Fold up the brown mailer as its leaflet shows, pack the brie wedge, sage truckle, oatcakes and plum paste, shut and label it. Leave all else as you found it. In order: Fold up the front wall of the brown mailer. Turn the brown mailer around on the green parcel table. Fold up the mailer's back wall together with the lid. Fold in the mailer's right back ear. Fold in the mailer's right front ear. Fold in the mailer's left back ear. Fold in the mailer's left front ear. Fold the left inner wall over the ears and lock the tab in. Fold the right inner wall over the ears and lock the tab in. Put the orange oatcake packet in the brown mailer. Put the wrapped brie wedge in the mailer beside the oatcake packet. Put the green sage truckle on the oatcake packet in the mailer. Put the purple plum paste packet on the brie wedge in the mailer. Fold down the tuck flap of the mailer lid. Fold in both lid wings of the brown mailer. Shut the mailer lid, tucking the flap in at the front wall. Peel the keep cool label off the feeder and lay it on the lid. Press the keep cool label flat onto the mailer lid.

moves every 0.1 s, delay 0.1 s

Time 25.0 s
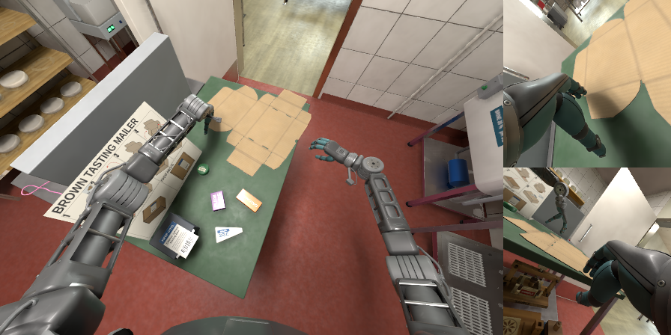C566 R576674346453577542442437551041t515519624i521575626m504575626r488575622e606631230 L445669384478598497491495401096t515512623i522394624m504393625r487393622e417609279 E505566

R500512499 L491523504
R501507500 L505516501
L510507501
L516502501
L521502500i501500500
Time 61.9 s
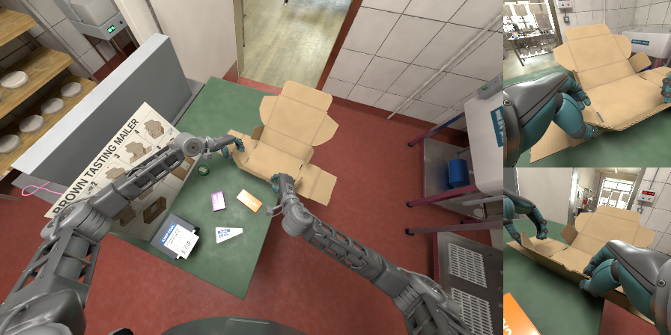C566 R524669308467587536528473592000t517541624i521554625m504553624r488552620e610634217 L487665339545587482446511417042t513483625i521426625m504426626r488425622e392617259 E505566

L534500490496494503500
L530506480496495503500
L525508476496495502500t504497499
L516510476496495502500
L506507484t503500500
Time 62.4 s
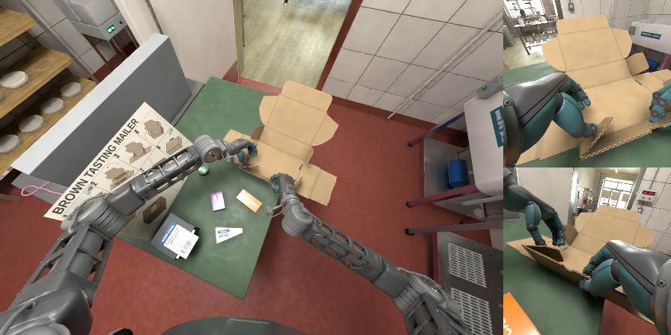C566 R524670308467587536528473592000t517541624i522554625m504554624r488552620e610634217 L501666332543588480454502411038t515478624i521426625m504426626r488425622e399619263 E505566

L489499506501502499500t502502500
R502505499 L472491526504506497500
R503495500497501500500 L457489532503503496500t499503501
R507484500495501501500 L450494523499496497500e477485494
R512477501492500503500 L456496513490484498500t498501500
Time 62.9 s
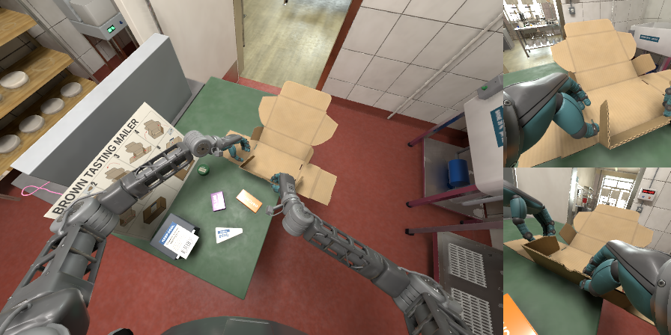C566 R525668308467588534529475592000t517541624i522554625m504553624r488552620e610633217 L489664339545587481452505412040t517481624i521426625m504426626r488425622e396617262 E505566

R517476505489500504500 L466493509481474500500
R521477507487500505500 L476491506477468500500
R522478506487500505500e519477512 L479491505476467501500
R518483504489500504500 L480492503476467501500
R512487503492500503500 L481492503476467501500
